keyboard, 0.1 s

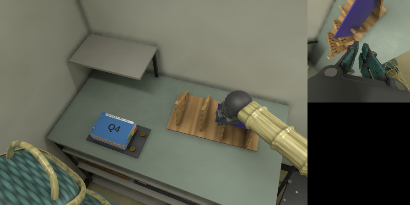R 195 890 541, -2 94 33, 10 33 -94, 12. Base. Camera 1213, -9 80 59, 99 11 0

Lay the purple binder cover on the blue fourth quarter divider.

> d2 r8 w11 k3 e4 l3
